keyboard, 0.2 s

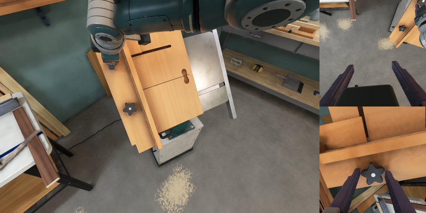R -160 253 398, -31 71 63, 4 67 -74, 51. L -187 -14 90, 0 100 0, 66 0 75, 80. Camera 1477, 0 79 61, 100 0 0

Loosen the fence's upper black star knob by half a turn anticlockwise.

R> f1 w1 x17
